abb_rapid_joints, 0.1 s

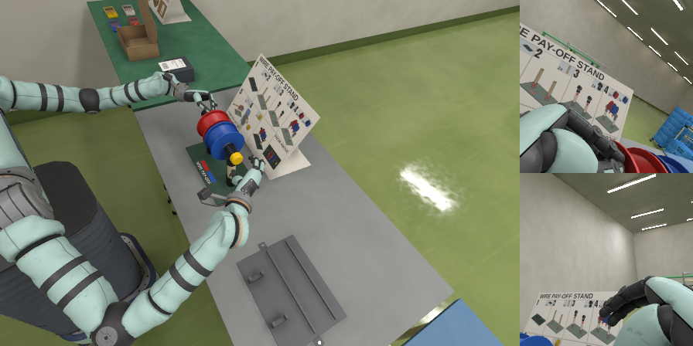R joints 11 67 20 99 129 -49 23, 518 -399 274, 38 82 -44, 89 -18 43, 45, tips 13 11 104, 17 68 105, 4 68 105. L joints 63 14 -27 72 89 -43 60, 612 -118 225, -19 -97 -18, -98 19 0, 0, tips 12 -34 104, 18 -42 105, 3 -41 105. Torso joints 238. Base. Camera 208 -742 833, 46 42 -78, 75 -66 9
T_ROB_R: MoveAbsJ [10.9,66.5,20.4,98.6,128.6,-48.9,22.8], vmax, fine, tool0;
T_ROB_R: g_MoveTo 44.8;
T_ROB_R: Set_thumb [12.8,10.6,104.2];
T_ROB_R: Set_index [17.4,68.0,105.2];
T_ROB_R: Set_middle [3.7,68.1,105.0];
T_ROB_L: MoveAbsJ [63.4,14.0,-27.3,71.6,88.8,-43.0,60.1], vmax, fine, tool0;
T_ROB_L: g_MoveTo 0.0;
T_ROB_L: Set_thumb [12.3,-34.3,103.9];
T_ROB_L: Set_index [18.2,-41.5,105.1];
T_ROB_L: Set_middle [3.3,-40.5,105.0];
Set_torso [237.7];
Set_base [0.0,0.0,0.0];

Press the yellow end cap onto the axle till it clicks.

T_ROB_R: g_MoveTo 45.1;
T_ROB_R: Set_thumb [13.0,10.9,104.0];
T_ROB_R: Set_index [17.3,67.9,105.3];
T_ROB_R: Set_middle [3.8,68.2,105.0];
T_ROB_L: MoveAbsJ [63.3,14.5,-27.0,71.8,89.4,-43.3,59.8], vmax, fine, tool0;
T_ROB_L: Set_thumb [13.2,-38.0,102.7];
T_ROB_L: Set_index [17.0,-39.5,104.3];
T_ROB_L: Set_middle [3.2,-39.5,104.4];
